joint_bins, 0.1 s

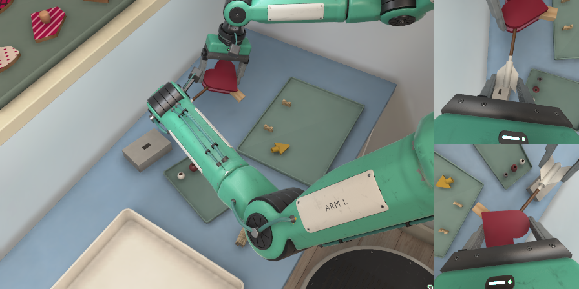R joints 38 12 -42 61 44 -72 71, 685 -93 183, 12 28 -95, 69 66 28, 93. L joints 31 10 -33 63 45 -55 93, 708 66 183, 36 -48 -80, -88 11 -46, 45. Torso joints 945. Base. Camera 176 633 1033, 36 -50 -79, -83 -55 -3

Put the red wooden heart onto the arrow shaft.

130 124 127 124 127 129 129 194 128 128 128 128 128 128 128 82 128 128 128 128
